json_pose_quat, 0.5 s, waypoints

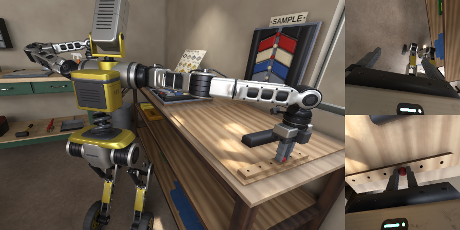R -165 -740 37, 0 0 -100, 57 -82 0, 21. L 301 296 158, 0 0 -100, 0 -100 0, 110. Base. Camera -680 -462 364, 90 18 -39, 21 -98 3
{"right": {"position": [-0.165, -0.740, 0.037], "rotation": [0.000, -0.954, -0.299, 0.000], "gripper": 0.021}, "left": {"position": [0.301, 0.296, 0.158], "rotation": [0.000, 1.000, 0.000, 0.000], "gripper": 0.110}, "base": [0.000, 0.000, 0.000]}

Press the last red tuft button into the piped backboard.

{"right": {"position": [-0.165, -0.740, 0.054], "gripper": 0.000}}
